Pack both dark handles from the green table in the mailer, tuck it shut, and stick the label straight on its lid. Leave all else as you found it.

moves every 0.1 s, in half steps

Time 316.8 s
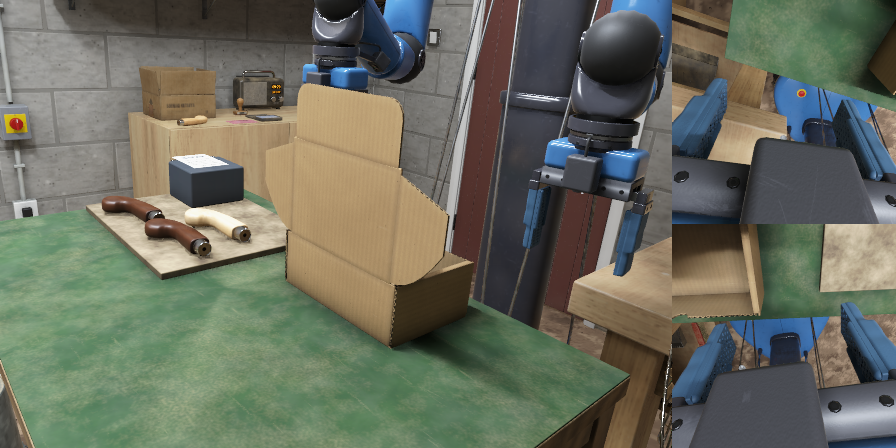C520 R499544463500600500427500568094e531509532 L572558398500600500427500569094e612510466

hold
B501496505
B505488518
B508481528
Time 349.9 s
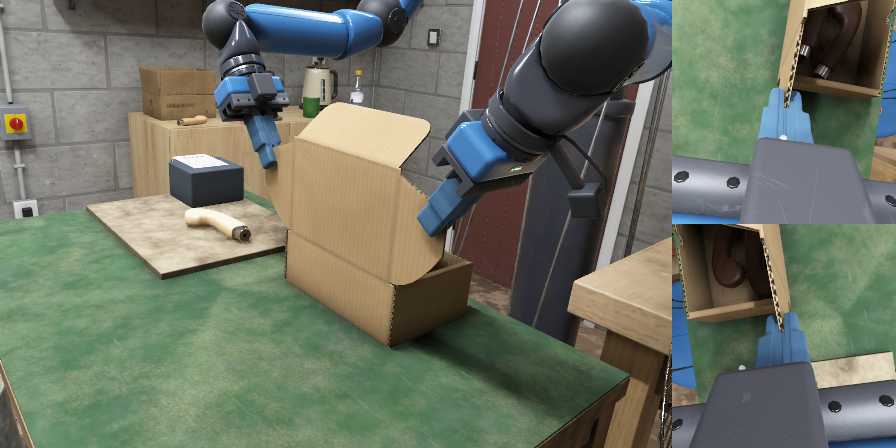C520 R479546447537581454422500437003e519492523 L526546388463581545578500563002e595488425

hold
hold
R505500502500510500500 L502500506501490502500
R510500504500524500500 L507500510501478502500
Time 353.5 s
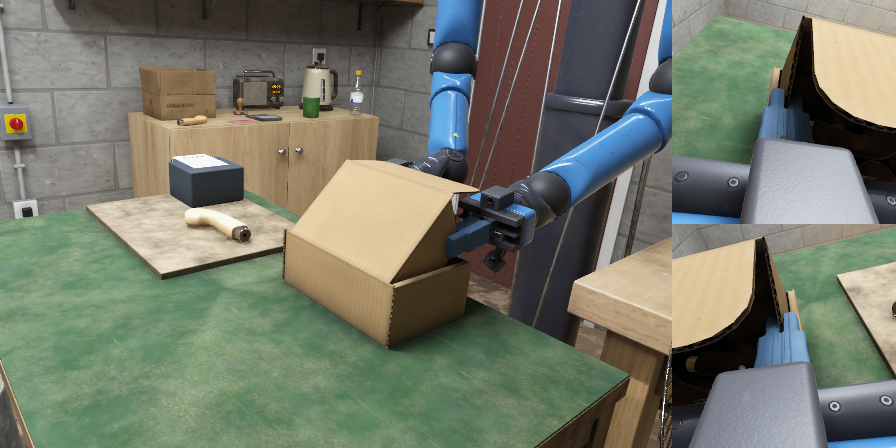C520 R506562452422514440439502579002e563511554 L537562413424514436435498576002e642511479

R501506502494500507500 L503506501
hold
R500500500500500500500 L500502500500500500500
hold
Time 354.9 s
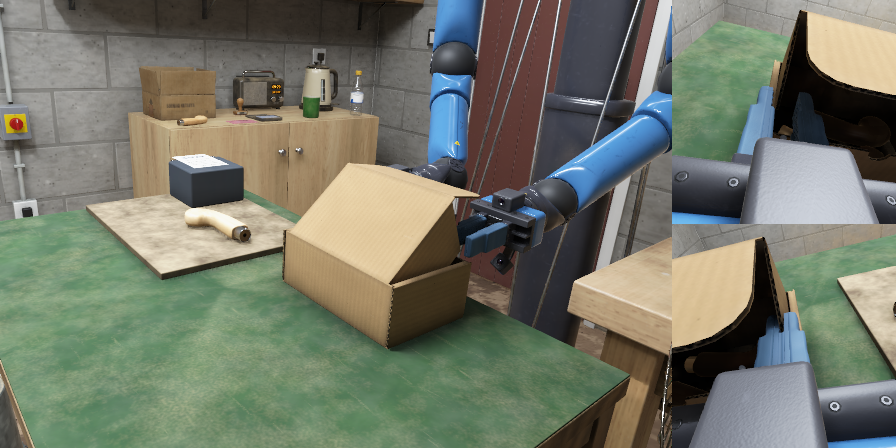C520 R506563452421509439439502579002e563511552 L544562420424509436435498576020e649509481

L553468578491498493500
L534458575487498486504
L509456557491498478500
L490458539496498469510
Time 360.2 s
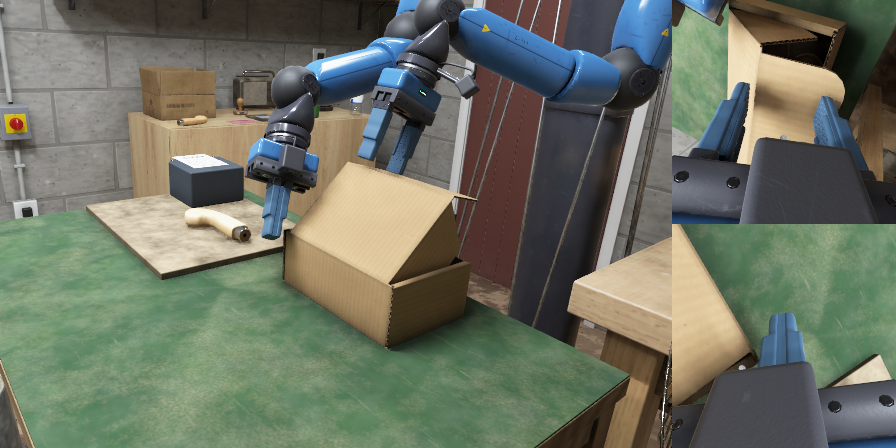C520 R480569431492583444413467463000e534499523 L518545450468591475571541557058e614510472

R519502494524448525500
R520500502515466515500
R525500513508484508500
R526500520
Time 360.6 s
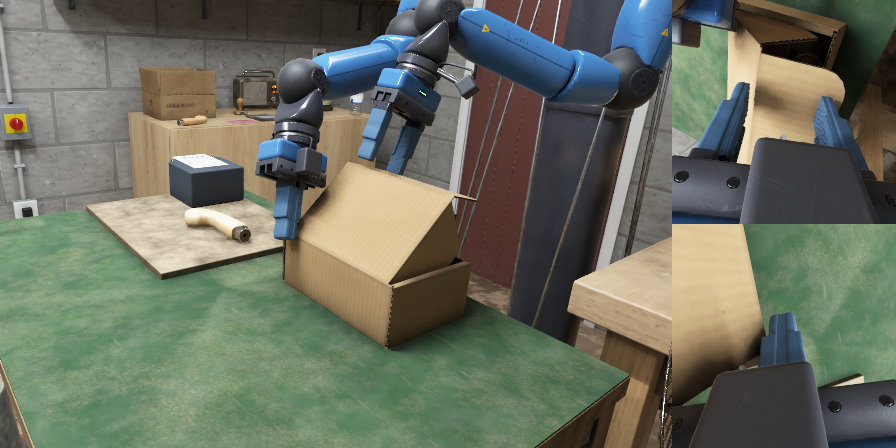C520 R485569432495587452428463441000e535499521 L518545449468591475571541557058e614510472

R516498513
hold
R500502500
hold
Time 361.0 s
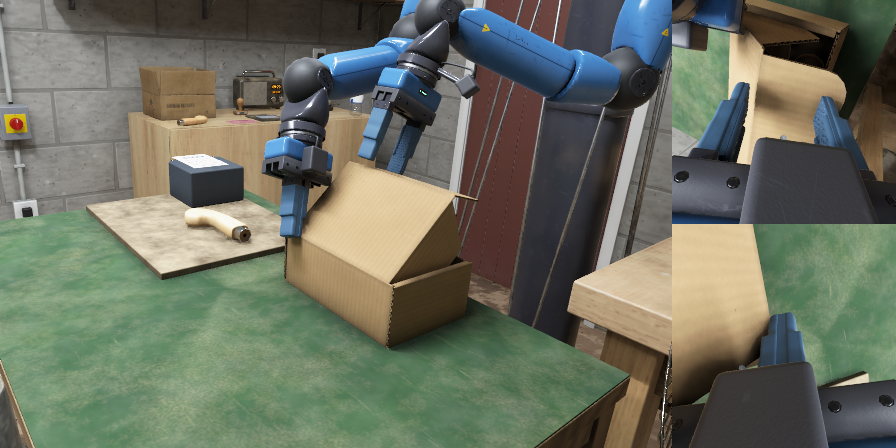C520 R486569433495587452427464442000e537500523 L518545450468591475571541557058e614510472

hold
L499508498492500508500
L497516497487500516500
L491526493486500519500
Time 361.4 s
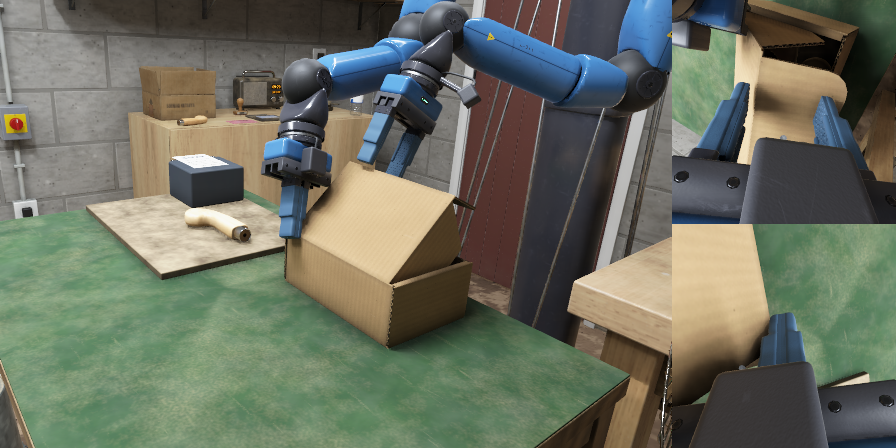C520 R486569433495587452427464442000e537500523 L517548449461587469568549555058e617510473

L484532487485500517500
L480528484489500511500
L480522483
L482520484499500503500
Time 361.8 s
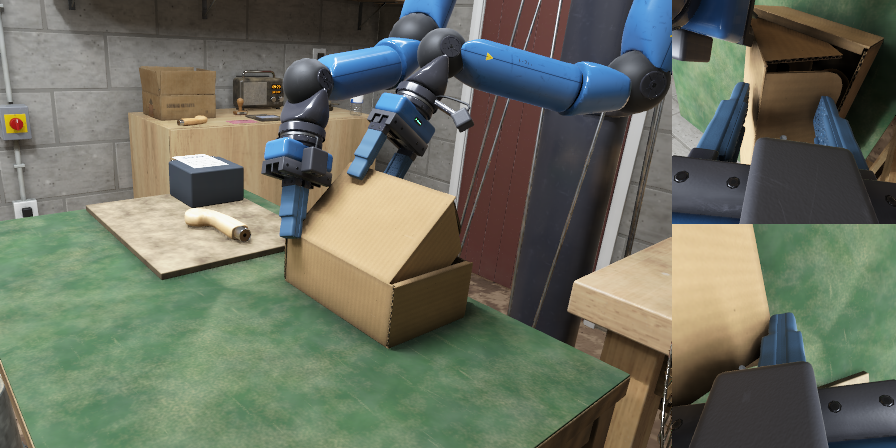C520 R486569433495587451427463442000e537500523 L513553446456582464564557551058e619511473

L489522489
L496522495
L500520500
L503524503500500500497
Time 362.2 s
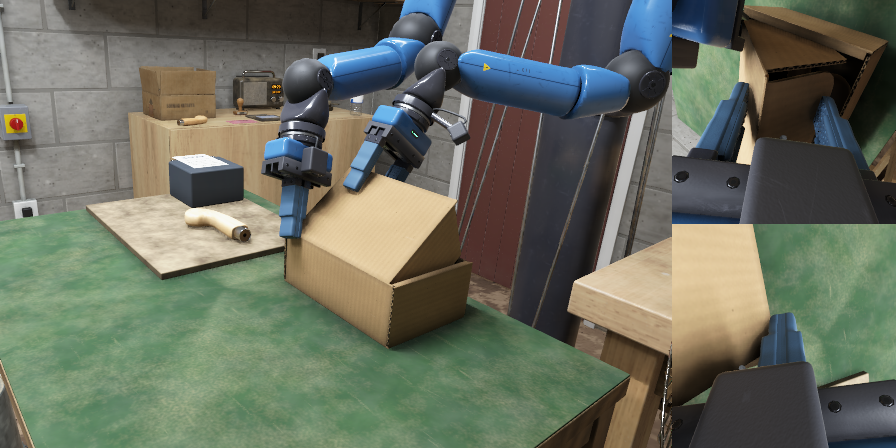C520 R486569433495587451427463442000e537500523 L512558445455582464564557551059e618511473

L504526505500500500496
L503524503500500500508
L503520503500500500510
L503514501
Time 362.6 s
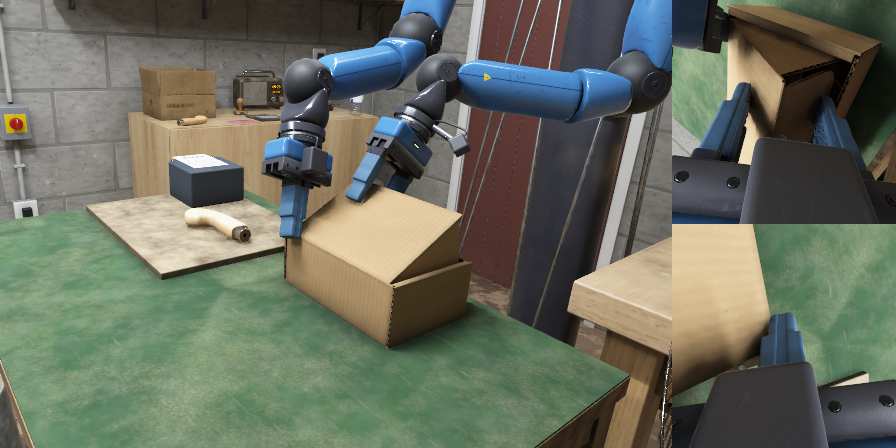C520 R486569433495587451427463442000e537500523 L513562446455581464564558551057e619511473

hold
L499502498501500497495
hold
hold
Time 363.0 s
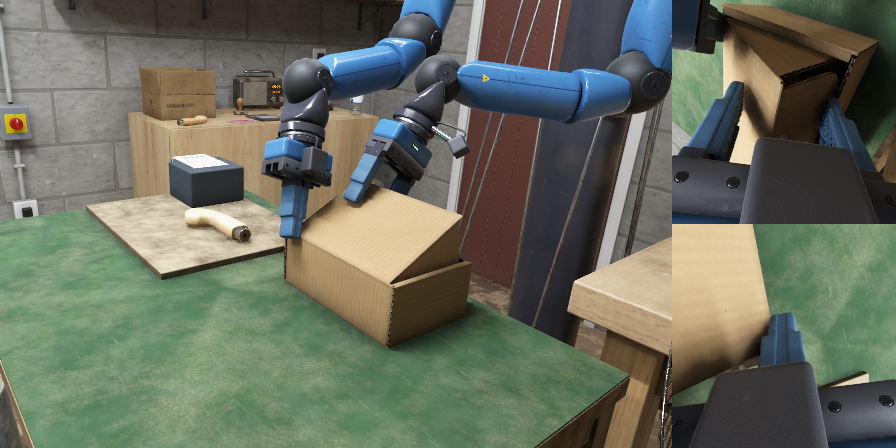C520 R486569433495587451427463442000e537500523 L513562446456582464564557551061e619511473

hold
hold
hold
hold
R487494505 L500500500500500500507
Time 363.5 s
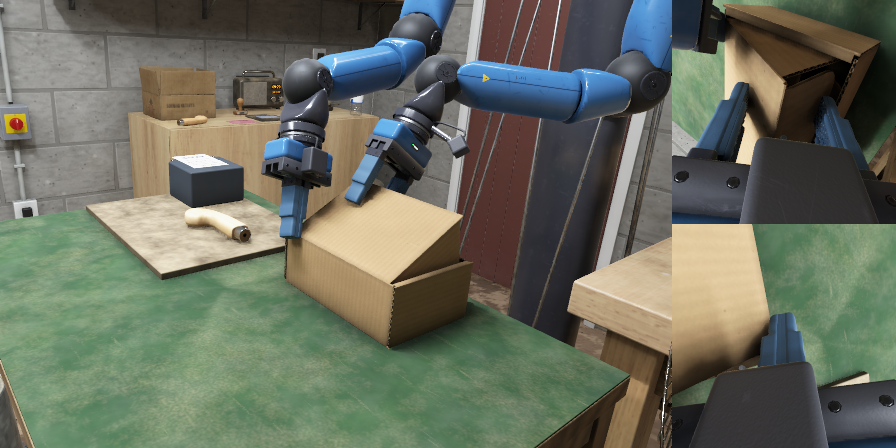C520 R486569433495587452427464442000e537500523 L513562446456582464564557551059e619511473

R469488513 L500502500502500499500
R453474533 L503502503508500492500
R445460554 L506504504514500481500
R443454565 L508506508522500471500
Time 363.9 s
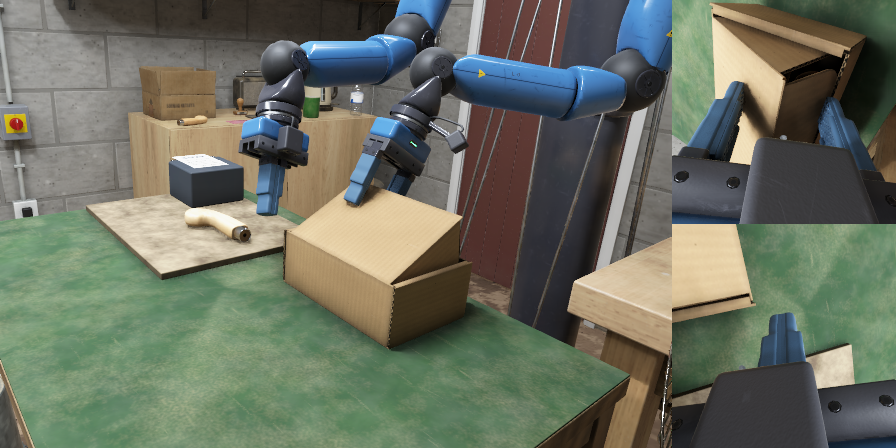C520 R477564440495587451427463442000e534500526 L514562446461587469568550554067e616510473

R447454566 L510510509531498461500
R462466549 L508508508534500457500
R478480529 L507510506534500457500
R488490514 L506516504532500463500
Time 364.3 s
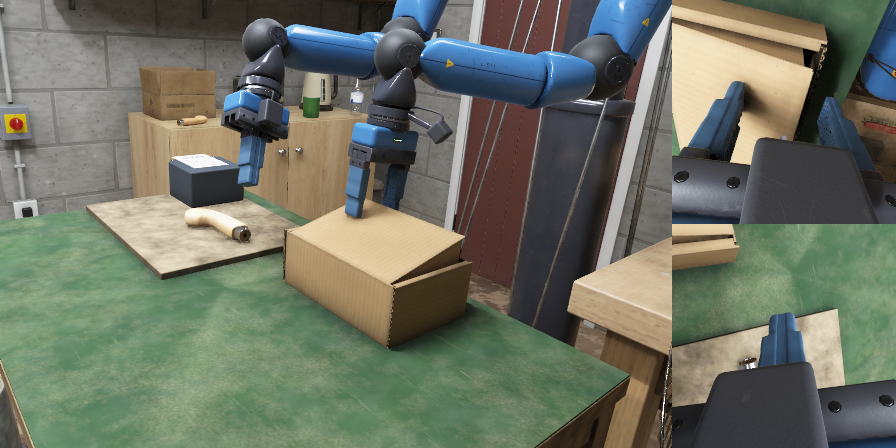C520 R468556452495587451427463442000e532502532 L516564448493600494577509563066e601506468

L503520503526500469500
L503520501518500477500
L503514501511500485500
L500508500
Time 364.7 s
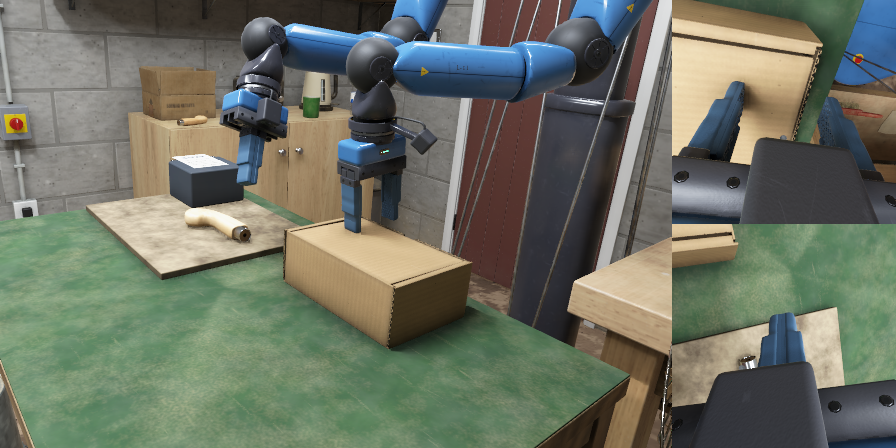C520 R468555452495587451427464442000e532502532 L516568448508599506577490562066e589501464

L500504500
hold
hold
R493498509498506510500 L504484498502500499500
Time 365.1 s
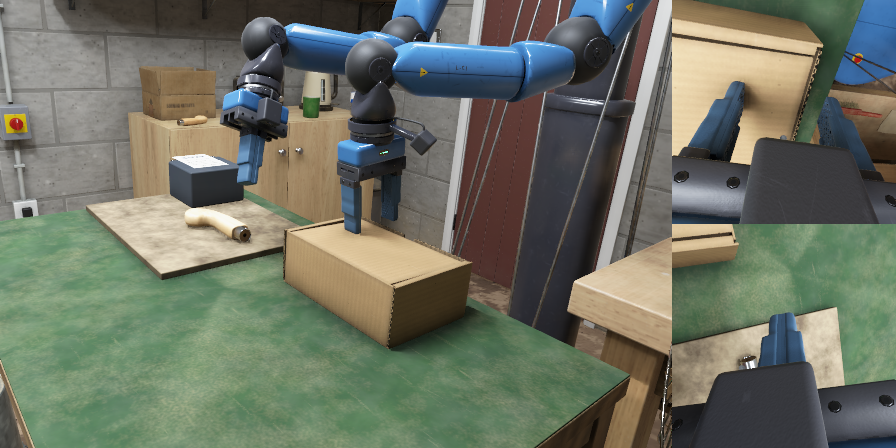C520 R468555452494587451427462442000e532502532 L517568448508599506577490562066e589500464

R487498525494516522500 L507464491503498501493
R475494554490530537500 L513450464504488509500
R463488583488540553500 L524444438505478517483
R458482607486546565500 L531446415508470525500
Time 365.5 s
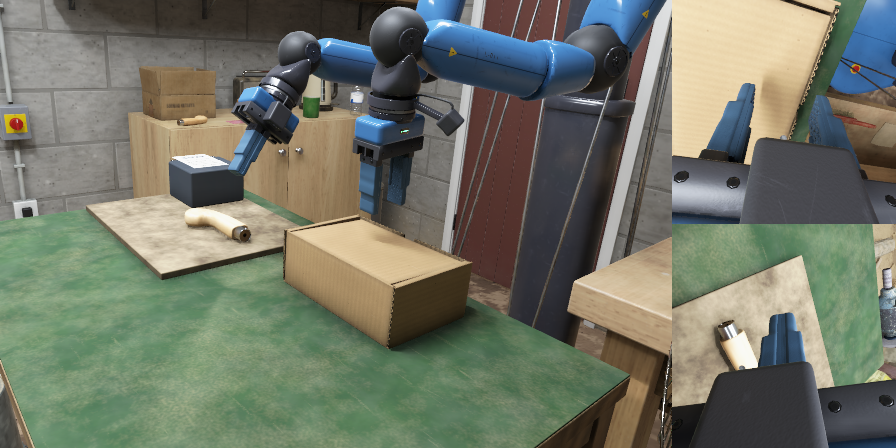C520 R461554466455575452432436464000e546509543 L520557438498599510570494571049e595503461

R454478622484544570500 L534454401511464530490
R454478628485534567500 L534458396511462530500
R457480625485524563500 L530460402510466528497
R463484613488516553500 L520472429507476521500
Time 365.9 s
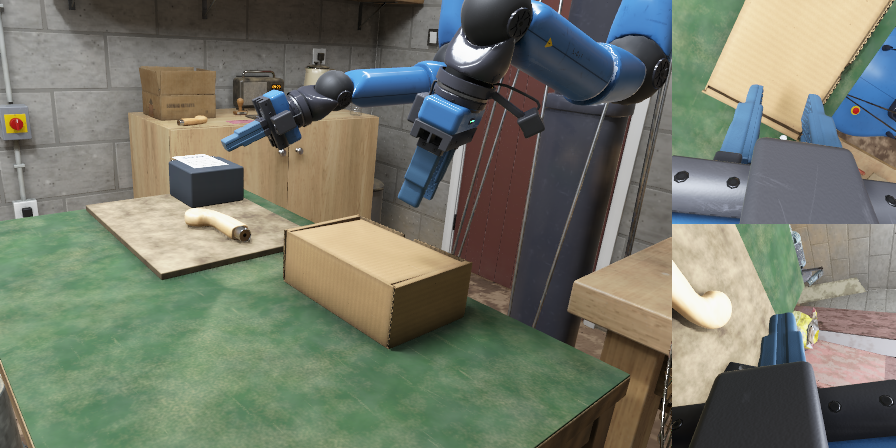C520 R451549494416538460465407486000e565511559 L527547417472595515550501587036e606506456

R470486604490508543510 L510484457503484512500
R472486597493504535509 L505490476501490506500
R475490589495500528500
R476490586497496523518 L502500499500500500500
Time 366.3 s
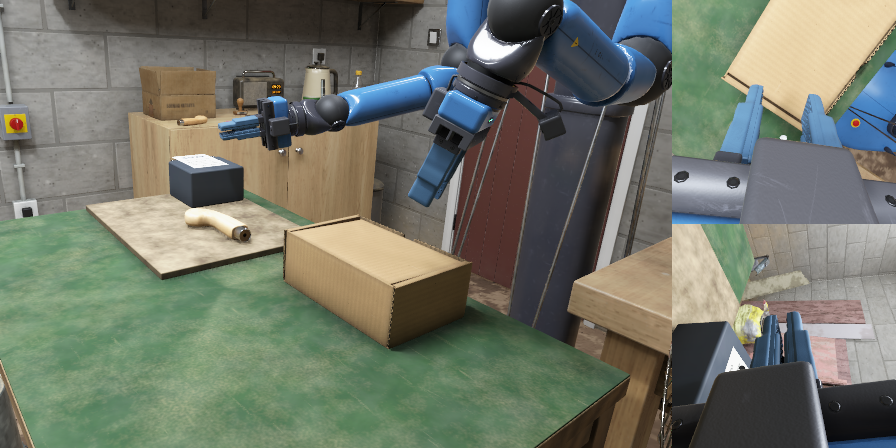C520 R446547511409515460488401491007e570511560 L528546412467594514544502590036e608506454

R476490593497490519500 L500500500
R473490596498488516522
R472494603500482511500
R473498609502474504517
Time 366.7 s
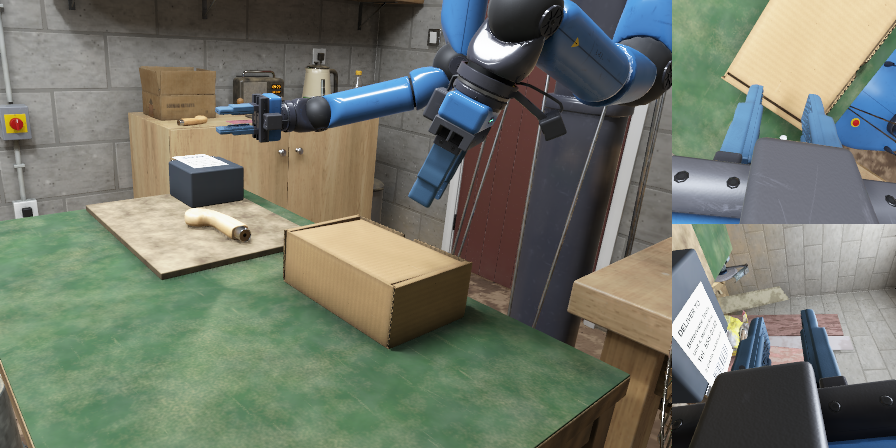C520 R440545536415504448501400491037e565511558 L528546412468594514545502589036e608506454

R473502611505466491500
R476504608508460479504
R483504588507466475500
R489504557506476478500
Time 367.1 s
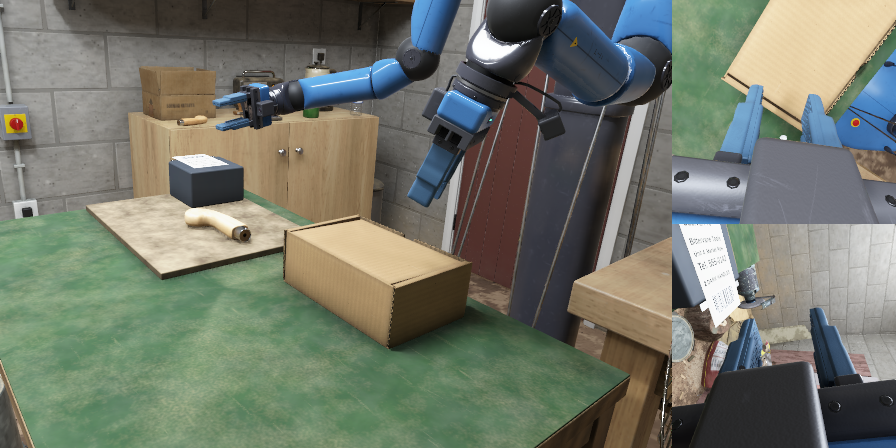C520 R436546557432517429489402486045e546509566 L528546412468594514545502589036e608506454

R494500527503486488500
R497498508
hold
hold
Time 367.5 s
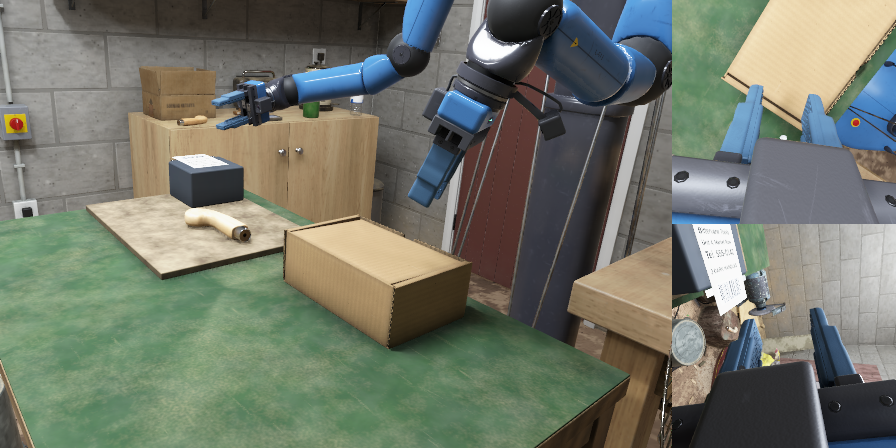C520 R435546559436520426487402485045e541508570 L528546412468594514545502589036e608506454

hold
hold
R500502500 L501502502
R500514500e502516499 L500514500e500514500
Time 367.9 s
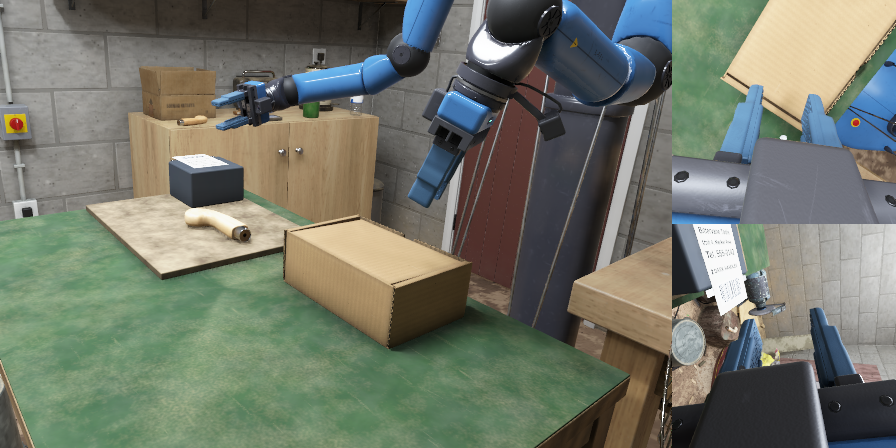C520 R435547559436520426487402485045e541508570 L528546412468594514545502589036e608506454

R500530500e502534499 L500530500e500532500
R502540499e502542499 L500540500e500542500
R500540500e500540500 L500542500e500540500
R500534500e502538499 L500536500e500538500
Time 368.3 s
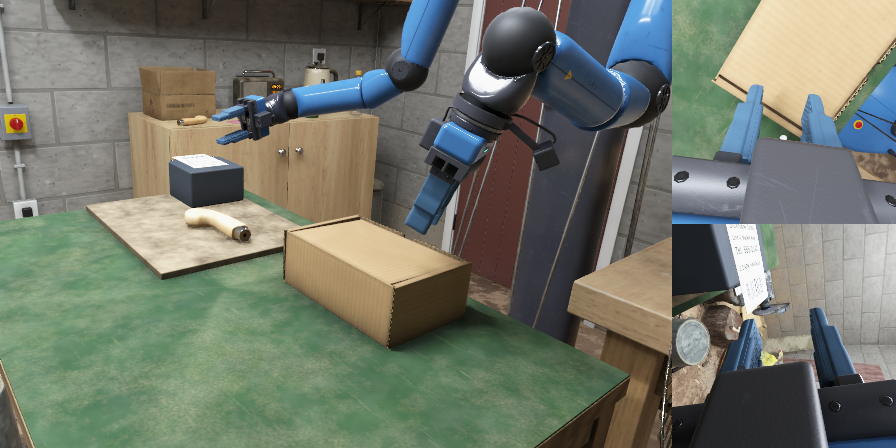C520 R435556559436520426487402485045e541516570 L528555412468594514545502589036e608514454

R500520500e502526499 L500520500e500526500
hold
hold
hold
